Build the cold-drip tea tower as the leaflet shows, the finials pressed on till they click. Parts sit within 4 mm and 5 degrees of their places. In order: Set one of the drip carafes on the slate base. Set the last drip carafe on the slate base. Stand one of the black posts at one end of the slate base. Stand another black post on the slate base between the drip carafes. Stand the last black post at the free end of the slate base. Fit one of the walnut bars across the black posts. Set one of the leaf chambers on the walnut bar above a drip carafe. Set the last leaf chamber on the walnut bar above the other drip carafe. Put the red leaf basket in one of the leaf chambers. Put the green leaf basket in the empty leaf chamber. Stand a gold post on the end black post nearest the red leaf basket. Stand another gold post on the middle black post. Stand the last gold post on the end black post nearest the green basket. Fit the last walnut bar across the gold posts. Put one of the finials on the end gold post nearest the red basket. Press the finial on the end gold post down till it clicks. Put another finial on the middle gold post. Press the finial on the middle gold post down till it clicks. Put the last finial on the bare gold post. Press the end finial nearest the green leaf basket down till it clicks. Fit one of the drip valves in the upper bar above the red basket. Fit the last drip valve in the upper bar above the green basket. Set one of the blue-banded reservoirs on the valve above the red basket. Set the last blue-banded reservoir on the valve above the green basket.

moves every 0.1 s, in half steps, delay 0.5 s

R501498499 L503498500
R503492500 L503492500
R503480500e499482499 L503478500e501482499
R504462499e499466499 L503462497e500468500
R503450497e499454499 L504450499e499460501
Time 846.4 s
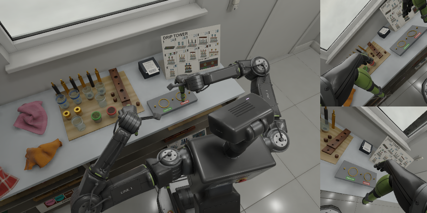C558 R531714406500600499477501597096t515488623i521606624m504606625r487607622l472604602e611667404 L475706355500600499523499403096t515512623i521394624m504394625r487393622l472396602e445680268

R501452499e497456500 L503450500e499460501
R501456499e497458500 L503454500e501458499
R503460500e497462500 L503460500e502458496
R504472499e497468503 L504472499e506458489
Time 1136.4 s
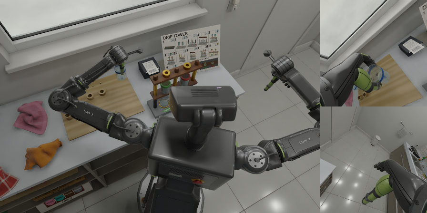C558 R649699405499600499593501537096t515488623i521606624m504606625r487607622l472604602e661663328 L455701432498600501541501409051t515488624i524422625m506422625r490457556l478458551e407674360

L610442505501514499500t500477497e580446557
L615450503500516500500
L616460505500518500500
L619472505500518500500
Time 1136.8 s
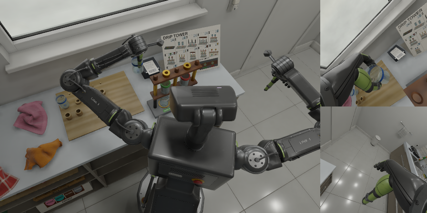C558 R650699405499600499593501537096t515488623i521606624m504606625r487607622l472604602e661663328 L481686434497600501530502405051t515488624i524422625m506422625r490457556l478458551e422660380

L622482505501516499500
L619492505501516499500e594476531
L610498505501516499500e590482523
L593502504501514499500e577492519
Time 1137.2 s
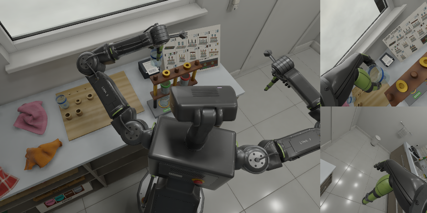C558 R650699405499600499593501537096t515488623i521606624m504606625r487607622l472604602e661663328 L503676435497600502521502402051t514488624i524422625m506422625r490457556l478458551e435651389

L571504503501510499500e560498512
L535502500
hold
L496498498t503477496
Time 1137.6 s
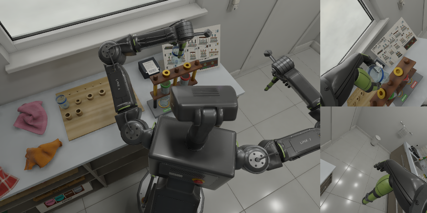C558 R650699405499600499593502537096t515488623i521606624m504606625r487607622l472604602e661663328 L529673437497600502508502400051t514488624i524422625m506422625r490457556l478458551e456645398

hold
L497498500499500499500
L494504503
L490512504496502498500
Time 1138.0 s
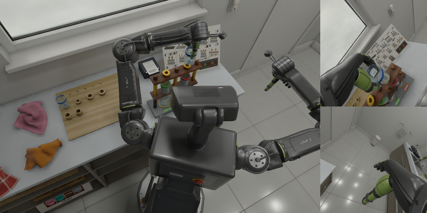C558 R650699405499600499593502537096t515488623i521606624m504606625r487607622l472604602e661663328 L542675437497600503502503400051t514488624i524422625m506422625r490457556l478458551e468643400

L490516504
L491512502499500499500
L494506500499498499500
L497500497
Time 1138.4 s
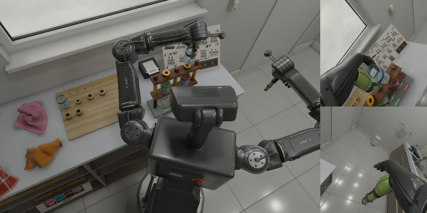C558 R650699405499600499593502537096t515488623i521606624m504606625r487607622l472604602e661663328 L542675437498600502502502400051t515488624i524422625m506422625r490457556l478458551e468644400

hold
hold
hold
hold
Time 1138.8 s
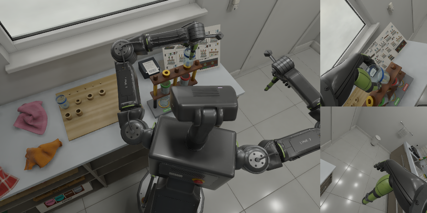C558 R650699405499600499593502537096t515488623i521606624m504606625r487607622l472604602e661663328 L541678439499600500502500400051t515488624i524422625m506422625r490457556l478458551e467646401

L494498500
L493498498
L493498498
hold
hold
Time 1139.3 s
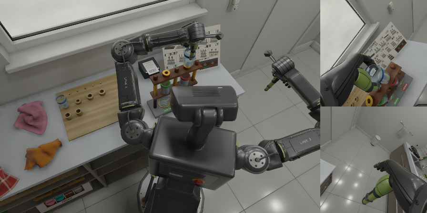C558 R650699405499600499593502537096t515488623i521606624m504606625r487607622l472604602e661663328 L541678438499600500502500400051t515488624i524422625m506422625r490457556l478458551e467646401

L497498497
hold
L500500497
L500502497
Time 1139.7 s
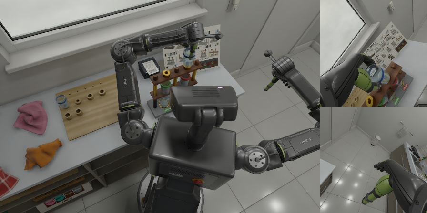C558 R650699405499600499593502537096t515488623i521606624m504606625r487607622l472604602e661663328 L540678439499600500502500400051t515488624i524422625m506422625r490457556l478458551e466646401

L500504497
L499506499
L497506497
L496506498
L496506498
L497508497
L497506497
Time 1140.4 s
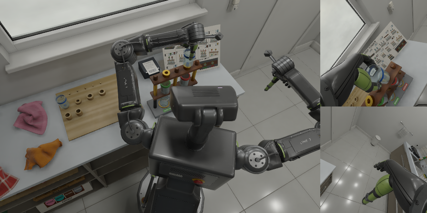C558 R650699405499600499593502537096t515488623i521606624m504606625r487607622l472604602e661663328 L541679438499600500502500400051t515488624i524422625m506422625r490457556l478458551e466647401

L496504498
L496504498
hold
Lt500477496i498511499m500511498
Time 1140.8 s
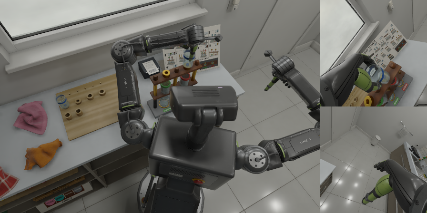C558 R650699405499600499593502537096t515488623i521606624m504606625r487607622l472604602e661663328 L541681438498600500502500400051t515488624i524422625m506422625r490457556l478458551e466648402

hold
hold
Lt501484498i499508499m500508498
L497498497t501495500i500502500m500503500
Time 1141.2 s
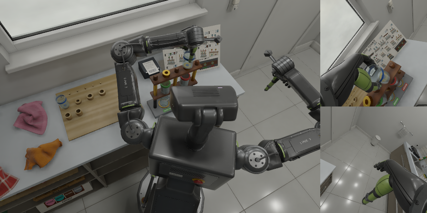C558 R650699405499600499593502537096t515488623i521606624m504606625r487607622l472604602e661663328 L541683438499600500502500400051t515488624i524422625m506422625r490457556l478458551e466648402

Lt501501500i500499500m500499500
L499494499t500503500i500497500m500497500
L497484500t500505500i500494500m500494500
L496472498t500517499i500481499m500481499r500501502l500502504
L487456495t500518500i500480500m500480500r500502506l500501503
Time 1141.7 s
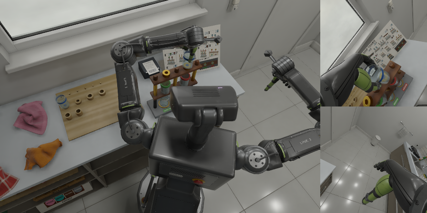C558 R650699405499600499593502537096t515488623i521606624m504606625r487607622l472604602e661663328 L541683438499600500502500400052t514488624i523421625m506421625r490457556l478458551e466648402

L476446495500498500500r500502504l501503504
L451456494500492500500t500505500i500495500r500502506l501501504e471480483
L427480491500490500500r500501505l501501504
L401510487500486500500
L384532487500484500500
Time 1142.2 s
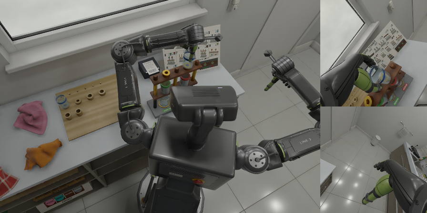C558 R650699405499600499593502537096t515488623i521606624m504606625r487607622l472604602e661663328 L541680439499600500502500400067t515495625i523413626m506413625r490457556l478459552e466647402

L379544487499482501500t500499500r500500501l500500501
L379546487499482501500r500500501e405536462
L380546485499482501500e407540455
L382546484500482500500e412544448
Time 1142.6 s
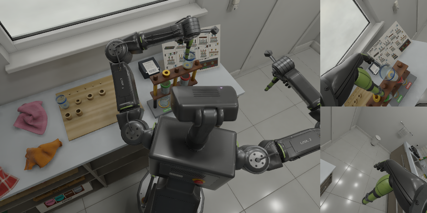C558 R650699405498600499593502537096t515488623i521606624m504606625r487607622l472604602e661663328 L531672438498600500507500400095t515509624i523399625m506399625r490460563l479461557e460644398

L382546484500482500500e416548441
L380544485499482501500e423546435
L379546487500482503500
L380546485500482503500
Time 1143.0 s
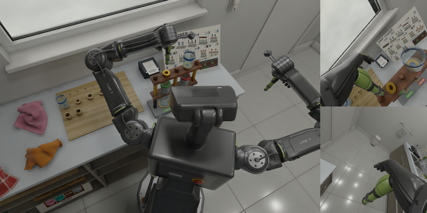C558 R650699405499600499593502537096t515488623i521606624m504606625r487607622l472604602e661663328 L503682435499600499521500402094t515507624i523399625m506399625r490460566l479461559e434654390

L382546484499482501500
L383544485500482500500
L383546485500482500500
L383544485500482503500
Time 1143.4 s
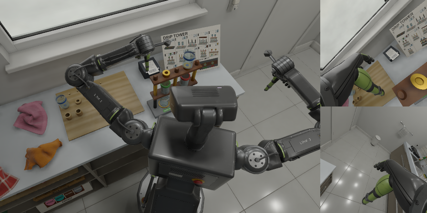C558 R650699405499600499593502537096t515488623i521606624m504606625r487607622l472604602e661663328 L481691432499600499532499405094t515508624i523399625m506399625r490460566l479461559e420662379

L380544485500482503500
L383546485501482501500
L383546485500482500500
L383544485500482500500e494524440
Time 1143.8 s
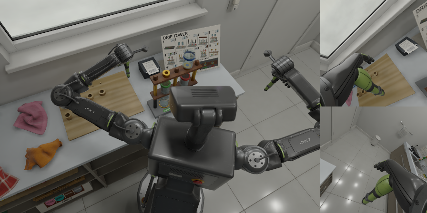C558 R649699405499600499593502537096t515488623i521606624m504606625r487607622l472604602e661663328 L452702429499600498546499411094t515508624i523399625m506399625r490460566l479461559e406675357

L383544485501482501500e496522449
L382546487501482501500e499518457
L383546485500482503500e500514467
L383544485501482501500
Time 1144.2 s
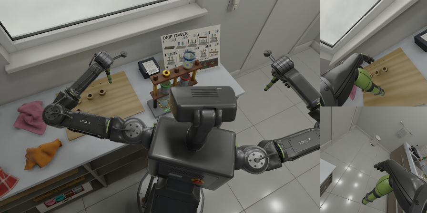C558 R649699405499600499593502537096t515488623i521606624m504606625r487607622l472604602e661663328 L430711427499600498556499417094t515508624i523399625m506399625r490460566l479461559e402680345

L383544485501482501500
L385544484501482501500
L387542484501482501500
L393540487501484501500
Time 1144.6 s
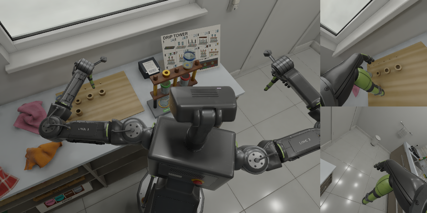C558 R649699405499600499593502537096t515488623i521606624m504606625r487607622l472604602e661663328 L401723424499600497568498426094t515508624i523399625m506399625r490460566l479461559e401685332

L410532491500486503500
L431524493500490503500
L463510496501494501500e501504513
L490500498
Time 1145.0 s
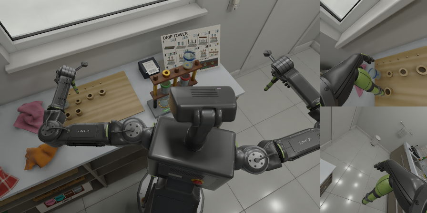C558 R649699405499600499593502537096t515488623i521606624m504606625r487607622l472604602e661663328 L378732422499600497576498435094t515508624i523399625m506399625r490460566l479461559e401685330

hold
hold
hold
hold
